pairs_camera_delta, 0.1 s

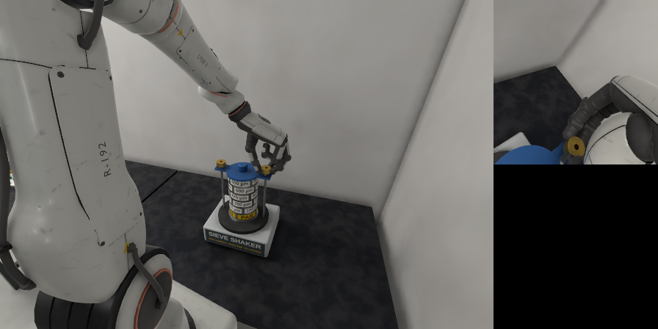R 59 8 719, 0 87 50, 100 -4 8, 21, tips 21 46 176, 34 85 177, 9 91 178, -14 60 80, -31 59 72. Base. Camera 671, 0 -87 -50

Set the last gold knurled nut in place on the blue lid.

position x=+1 y=+1 z=-1 rotation rx=-0.7 ry=+22.2 rz=+12.5 grip=-15 thumb thumb_x=+0 thumb_y=+24 thumb_z=-8 index index_x=-1 index_y=-5 index_z=-2 middle middle_x=+0 middle_y=-16 middle_z=-6 ring ring_x=+0 ring_y=+0 ring_z=+0 little little_x=+1 little_y=-1 little_z=+0 | base forward=+0 left=+0 turn_left=+0.0
